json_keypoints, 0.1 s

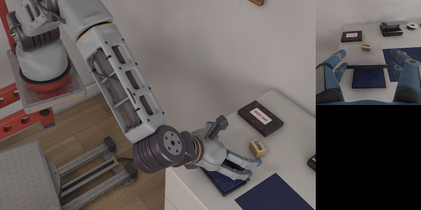R 630 -638 90, 83 7 -55, 9 -100 0, 105, tips 18 -60 147, 18 61 147, -18 61 147, -18 -62 146. Base. Camera 243 -1018 762, 31 63 -71, 90 -44 0
{"arm": {"points": [530.3, -646.5, 156.2, 624.4, -575.5, 89.7, 635.1, -700.2, 89.7], "thumb": [18.4, -60.5, 146.6], "index": [18.4, 60.7, 146.8], "middle": [-18.4, 61.0, 146.8], "ring": [-18.4, -62.1, 146.3]}, "base": [0.0, 0.0, 0.000]}

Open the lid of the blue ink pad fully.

{"arm": {"points": [557.4, -643.7, 173.7, 638.5, -574.0, 90.7, 649.4, -699.0, 91.2], "thumb": [18.4, -60.5, 146.7], "index": [18.4, 61.1, 146.7], "middle": [-18.4, 57.9, 147.7], "ring": [-18.4, -57.9, 147.2]}, "base": [-0.3, 0.0, 0.000]}
